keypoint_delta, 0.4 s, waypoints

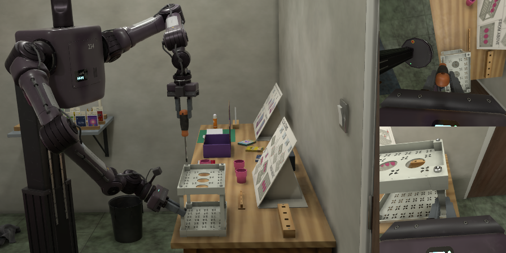R -60 696 1653, 84 53 -7, -8 0 -100, 12. L -41 410 1892, 0 100 0, 95 0 -30, 31. Base. Camera 787, -1 23 97, 100 5 0

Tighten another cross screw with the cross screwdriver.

R500500500500500488502501512 L500513499470500509530500490 B501500500
